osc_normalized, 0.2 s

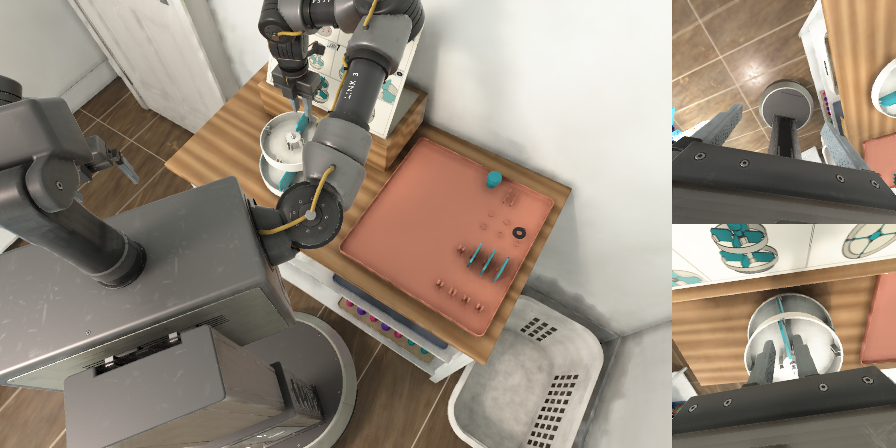R 502 -361 211, 0 0 -100, -75 -66 0, 26. L 371 110 312, 0 0 -100, 0 -100 0, 110. Base. Camera -242 -226 1003, 44 -11 -89, -35 -93 -6

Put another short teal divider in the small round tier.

[0.098, -0.147, -0.021, -0.003, 0.005, -0.147, 0.53, 0.000, 0.000, 0.000, 0.000, 0.000, 0.000, -1.00, 0.000, 0.000, 0.000]
